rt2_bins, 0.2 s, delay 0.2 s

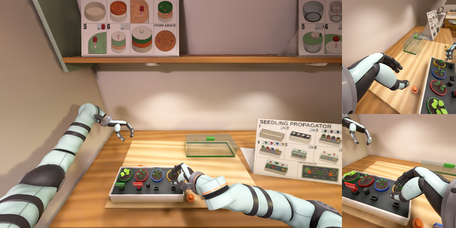R 395 -6 135, 8 66 -75, 100 -10 2, 22, tips 13 22 105, 18 57 106, 4 57 105. L 566 226 200, -48 -45 -76, -76 64 10, 32, tips 12 -17 104, 18 -61 105, 4 -62 105. Base. Camera 122 1 597, 86 0 -51, 0 -100 0

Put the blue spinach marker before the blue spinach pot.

0 128 93 126 128 128 131 183 128 128 128 128 128 128 128 128 128 128 128 128 128 128 128 153 128 128 128 128 128 128 128 128 128 128 128 128
